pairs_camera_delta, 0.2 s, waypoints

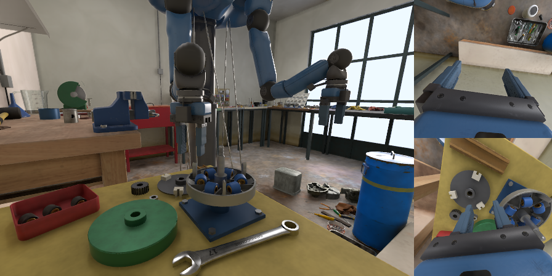R -42 30 504, 0 98 20, 91 9 -40, 44. L 476 -64 735, 0 98 20, 88 -9 47, 94. Base. Camera 248, 1 -98 -20

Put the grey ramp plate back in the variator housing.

R: position x=-12 y=+22 z=+16 rotation rx=-0.2 ry=-8.7 rz=-1.4 | L: position x=+0 y=+0 z=+0
